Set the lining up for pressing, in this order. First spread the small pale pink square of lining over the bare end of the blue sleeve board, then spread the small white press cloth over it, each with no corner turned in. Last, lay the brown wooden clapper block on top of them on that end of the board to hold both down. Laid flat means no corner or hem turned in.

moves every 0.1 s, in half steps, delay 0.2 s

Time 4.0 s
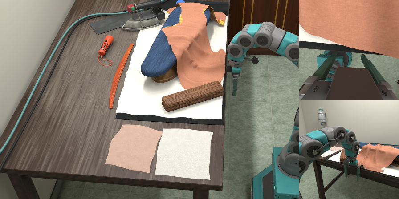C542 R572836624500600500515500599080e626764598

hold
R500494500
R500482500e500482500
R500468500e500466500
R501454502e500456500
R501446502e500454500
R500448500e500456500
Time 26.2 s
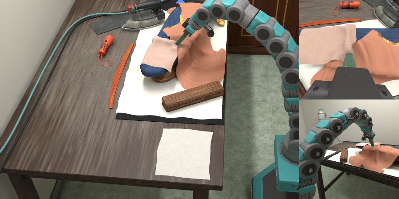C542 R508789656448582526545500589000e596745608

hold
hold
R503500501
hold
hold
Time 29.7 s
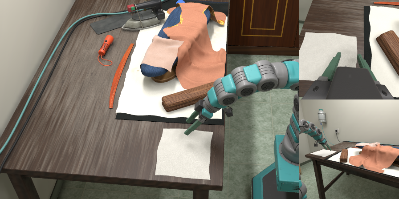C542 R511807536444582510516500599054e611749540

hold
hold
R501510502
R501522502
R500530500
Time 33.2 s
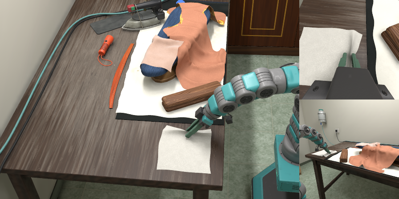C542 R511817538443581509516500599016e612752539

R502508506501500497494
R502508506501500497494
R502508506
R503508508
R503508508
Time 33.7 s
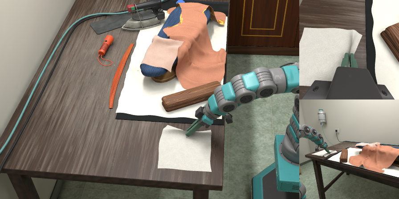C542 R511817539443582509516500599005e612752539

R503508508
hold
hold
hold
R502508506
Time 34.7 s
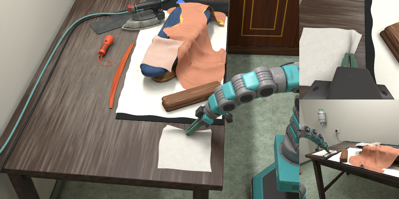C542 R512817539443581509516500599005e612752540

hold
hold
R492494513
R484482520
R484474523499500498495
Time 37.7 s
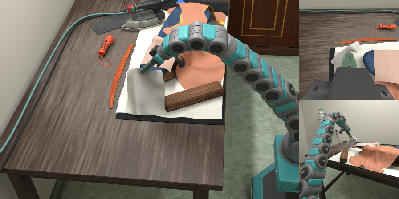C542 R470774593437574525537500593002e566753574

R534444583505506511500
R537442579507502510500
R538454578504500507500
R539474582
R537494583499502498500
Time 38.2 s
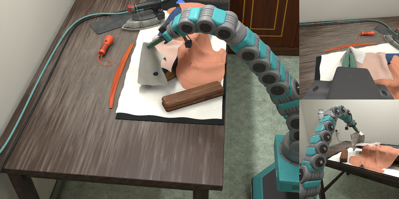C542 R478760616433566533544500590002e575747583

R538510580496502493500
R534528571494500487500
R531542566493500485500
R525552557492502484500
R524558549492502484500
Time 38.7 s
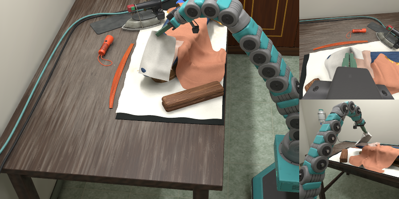C542 R487763637436571531544500590002e579746596

R519560537493500485500
R517558530494500487500
R514556525496500491500
R510554520498502494500
R507544515
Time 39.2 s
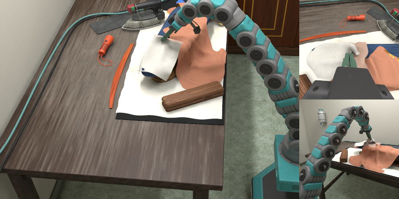C542 R492779649446580526544500590002e578749605

R504536509499500498500
R503524505
hold
hold
hold
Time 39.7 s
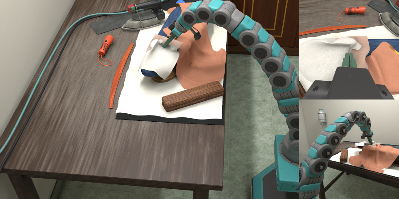C542 R493789651448581526544500590002e581750607

hold
R502500499500500500511
hold
R501498497500500500524
hold
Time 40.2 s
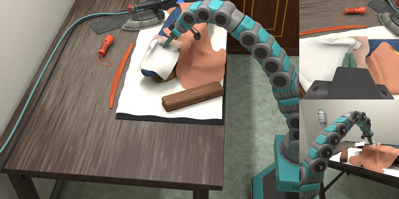C542 R493789651448581526544499590002e581750607

R502498496498500501528
R502498496
R501498497500500500523
R500498496
hold
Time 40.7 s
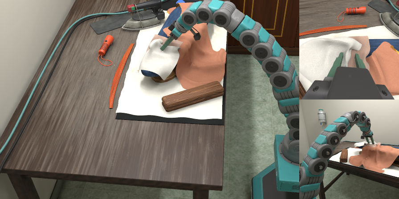C542 R493789651448581526544500590042e581749607

R501498497
R501498497
R501498497
R501496497
R502484499
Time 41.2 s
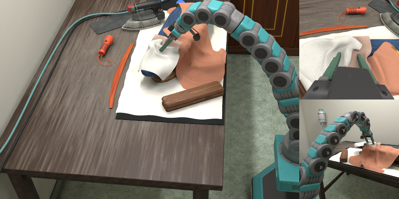C542 R492789650448581526544500590052e581749606

R503470501
R501458502501500502500
R498450501
R500460500
R500472500501500502500
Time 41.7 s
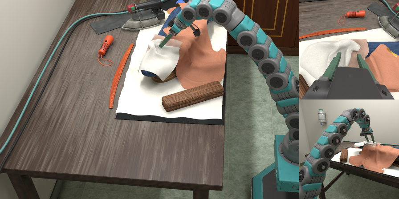C542 R492782650448581526544500590052e579749606

R503482501
hold
hold
R495502508500500500489
R493506514500500500478
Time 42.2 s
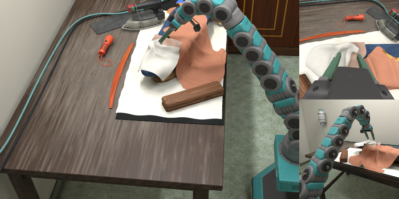C542 R492776650447580527544500590052e575751607

R490510518
R493506519500502500467
R491506520
R489508519500500500475e468530528
R490508518499500498500e463544536
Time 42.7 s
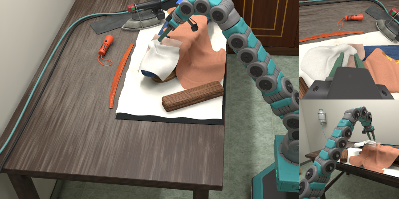C542 R490778654448581527545500589029e571754610

R492512517500500500484e460546541
R490518511e467538531
R492516513498500501500e481524515
R495508508498502501500e491500489
R499506503e497490469
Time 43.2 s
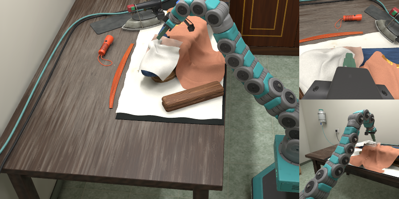C542 R487782658448581527545500589000e562764618

R501510497502500499500e497492466
R499514498e495500477
R498512501e495502484
R498512504e510490489
R497516502e526478493
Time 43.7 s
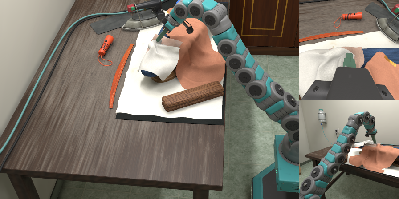C542 R486786659448582526545500589000e561764613

R499514498e523480495
Re509492496
hold
hold
hold
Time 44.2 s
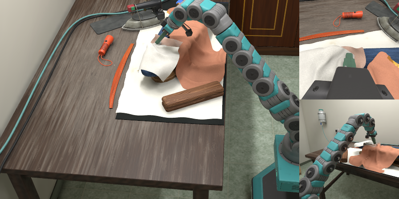C542 R485789659448581527546499589000e565760612

hold
hold
hold
hold
hold
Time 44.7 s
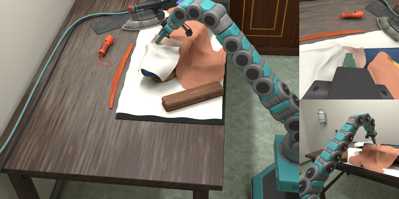C542 R485789659448581527546499589000e566760611

hold
R502498503
R499498510
R498500516
R496500517
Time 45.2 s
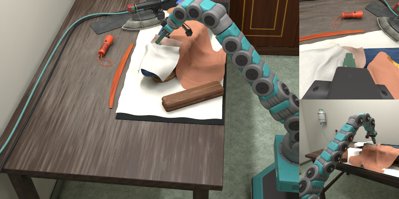C542 R485788660448581527546500589000e564762612

R496500517
R496502517
R499500520
R493502512498498501500
R497502509498498501500
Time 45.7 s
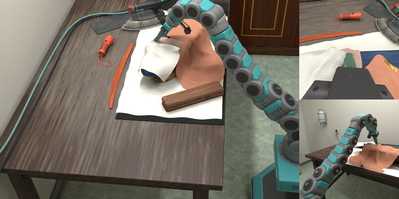C542 R483788664448581527546499589000e559767617

R504502509
hold
hold
R503500501e501502509
Re501502509
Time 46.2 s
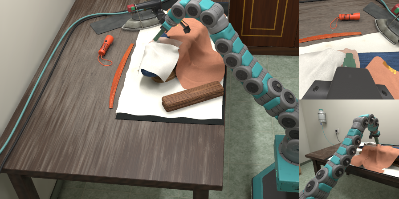C542 R483789666448581526545500589000e560768623

hold
R502500499
hold
hold
hold
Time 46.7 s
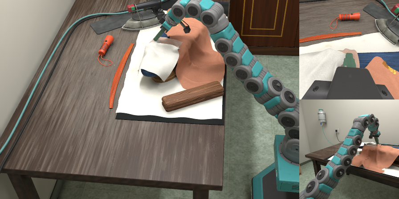C542 R483789666448581526545500589000e561768624

R500488500502500503500e520474487
R502476499504500507500e535456477
R507462496505502511500e544454472
R511450491508502516500e554448465
R523456480508500512500e559448459
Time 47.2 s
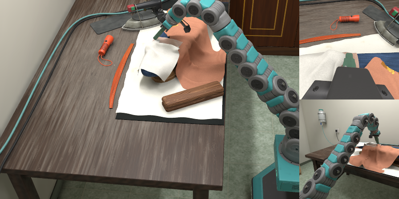C542 R483786666445579528545500589000e564763622

R542472466502500503500
R552492455498500497500
R555500452496500493500
R557500451493500490500
R555502452495500489500
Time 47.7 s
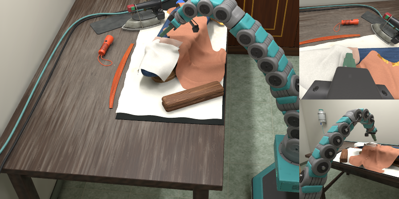C542 R492779658442575530546500589000e580750611

R550504456495500489500
R542502466495500492500
R528498477
R514498489498500497500
hold
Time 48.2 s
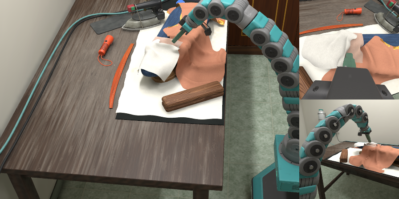C542 R505780647447581527546500589000e593743601

hold
hold
R501510502
R500522500
R501528497
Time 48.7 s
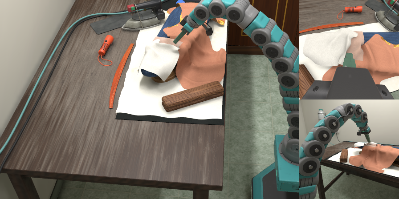C542 R506781647448581527546500589000e592743601

R500524496
R498520497
R498516497
hold
hold
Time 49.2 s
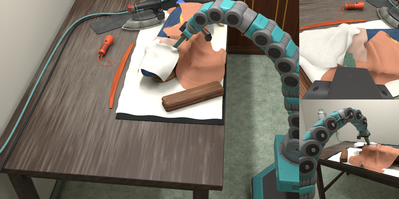C542 R505788646449582527546500589000e593744599

R503498501
hold
hold
hold
hold
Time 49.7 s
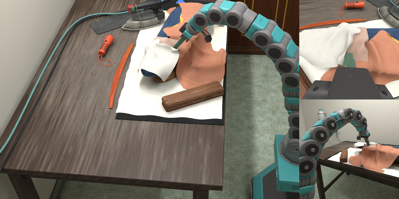C542 R505789646448581527546500589000e593744599

hold
R502500499
R503500501
R509500506
R515500512
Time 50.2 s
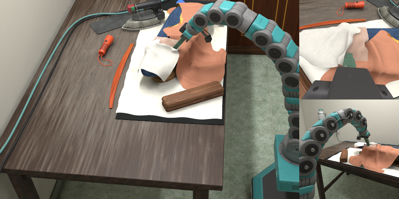C542 R505789646448581527546500589000e593744599

R519498514
R518500517
R517500515
R515500512
R510500508
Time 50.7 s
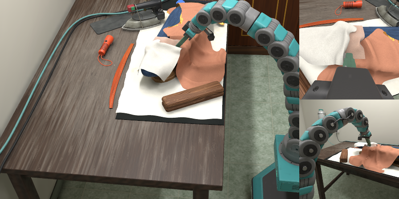C542 R508789649448581526546500589000e596744601

hold
hold
hold
R503500501
hold
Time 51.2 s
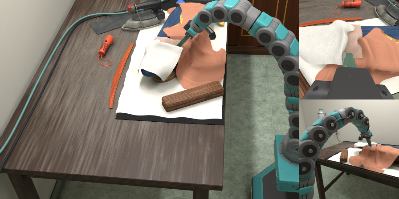C542 R510789650448581527546500589000e597743602

hold
hold
R505500504
R511500510500498500500
R516500514
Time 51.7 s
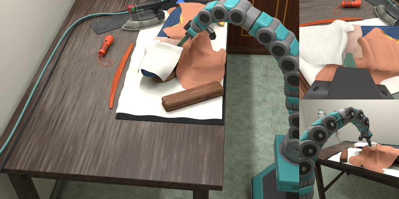C542 R510789650448581527546500589000e597743601

R516500514
R516500514
R513502513
R511500510
R506500506
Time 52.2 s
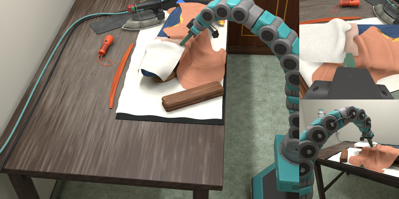C542 R513789654448581526545500589000e600743603

hold
hold
hold
R500486500
R498470501
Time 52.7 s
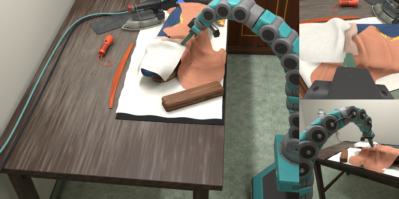C542 R514789655448581526545500589000e601743604

R488460503
R473456506
R458466508
R448478512
R454486510
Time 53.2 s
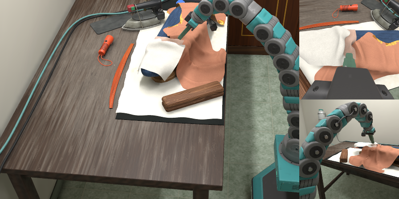C542 R510780655449582526545500589000e596743606

R465490508
R483492504
hold
hold
hold
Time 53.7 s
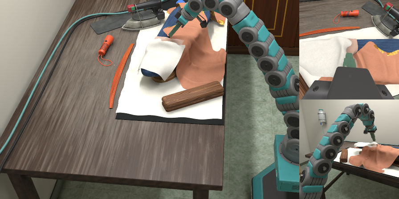C542 R501778658449582526545500589000e583748612

hold
hold
hold
hold
hold
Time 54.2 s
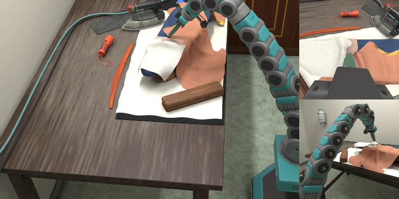C542 R501778657448581526545500589000e583748611

R488508500
R474518500
R466524498
R467524497
R477526494
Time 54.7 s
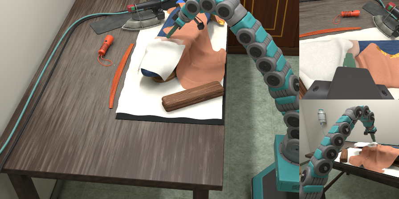C542 R497781658449582526545500589000e581750612

R487526492
R493522490
R495516492
R498512494
hold
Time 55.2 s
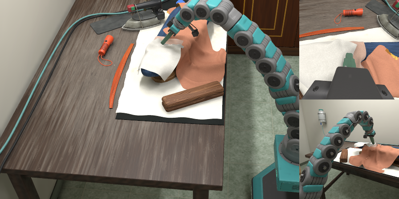C542 R491788656448581526545500589000e578752610

hold
hold
hold
hold
hold
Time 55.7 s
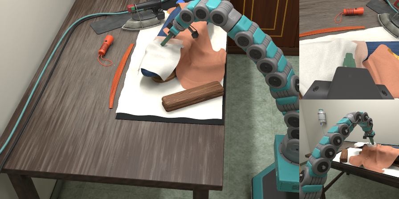C542 R491789655448581526545500589000e578751610

hold
R500500507
R496500517
R494500520
R494502520
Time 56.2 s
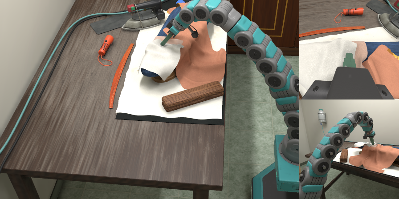C542 R490789657448581526545500589000e577752611

R491502520
R489502519
R486502519
R485502517
R484500515
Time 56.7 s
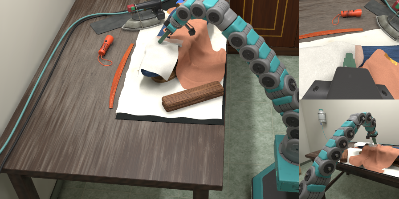C542 R488789661448582526545500589000e573755615

R484502513
R488500510
hold
hold
hold
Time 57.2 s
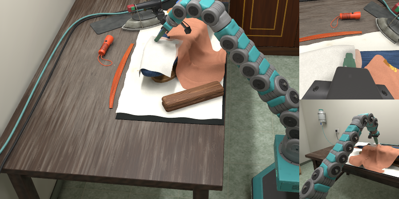C542 R484789665448581526545500589000e565762620

hold
hold
hold
hold
hold
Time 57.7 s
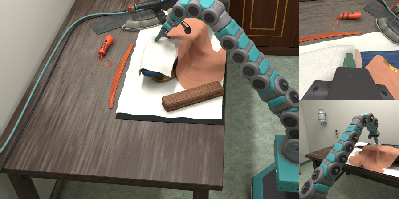C542 R484789665448581526545500589000e565762620

hold
hold
R502484499503502505500
R506468498507502510500
R530460488
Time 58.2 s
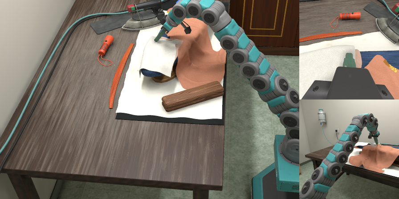C542 R484789665448581527545500589000e565762620

R554468477
R571484470499500498500
R576498467496500493500
R565510472495500492500
R547520481496500493500
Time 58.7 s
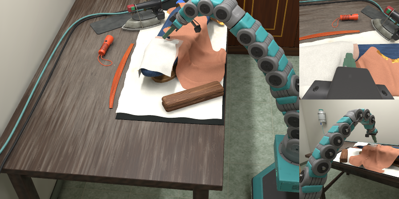C542 R498783659446579528546500589000e585748610

R527526490
R511526498
R503514501
hold
hold
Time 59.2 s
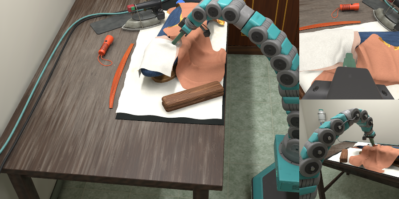C542 R504789656448581527546500589000e591746607

hold
hold
R511500498
R519500497
R524500494
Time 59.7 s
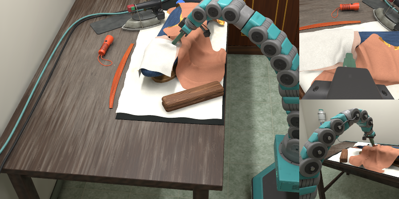C542 R504789656448581527546500589000e591746607

R524500494
R524500494
R524500496
R523498495
R521498496
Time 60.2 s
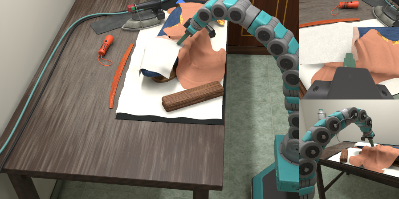C542 R510789655448581527546500589000e597744605

R515500497
hold
hold
hold
R500484500
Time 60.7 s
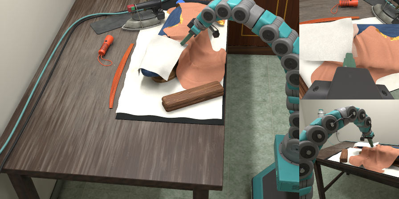C542 R514789654448581527546500589000e601743604

R499468498499498498510
R494456494
R485446488500496500537
R473452477500494500500
R463460472501492502540
